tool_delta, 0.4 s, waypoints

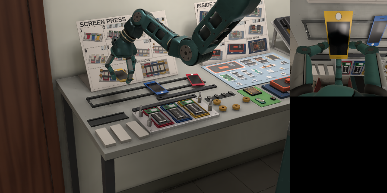R -78 630 1370, 0 100 0, 100 0 -6, 57, tips 0 -39 152, 33 19 152, -30 17 152. Base. Camera 1596, 0 46 89, 100 -1 0

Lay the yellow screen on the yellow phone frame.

R500500483500500500485t500511497i486490495m511494497 B500500500
